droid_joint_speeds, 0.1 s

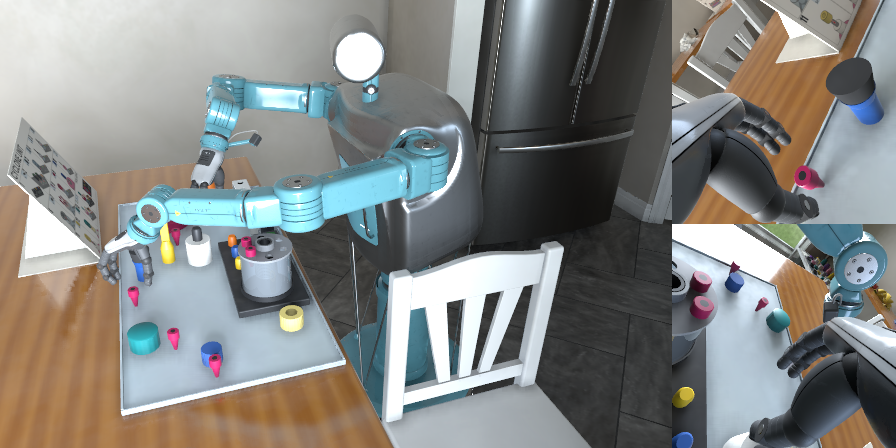R joints 111 26 -85 105 74 -64 38, 539 10 173, 2 1 -100, 70 72 3, 60, tips 15 9 124, 21 84 125, 4 85 125. L joints 104 14 -95 48 92 -49 0, 737 85 80, 0 0 -100, -83 56 0, 61, tips 15 -9 125, 22 -84 125, 4 -84 126. Torso joints 168. Base. Camera 728 1234 804, -33 -81 -49, -92 38 0

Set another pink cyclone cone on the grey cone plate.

[-0.01, 0.03, 0.00, -0.03, 0.02, 0.02, -0.06, 0.37, 0.000, 0.000, 0.000, 0.000, 0.000, 0.000, 0.000, 0.000, 0.000, -0.02, 0.00, 0.00, 0.00, -0.01, 0.02, 0.00, 0.41, 0.010, -0.042, 0.000, -0.010, 0.032, 0.000, 0.000, 0.032, 0.000, 0.000, 0.000, 0.000, 0.00]
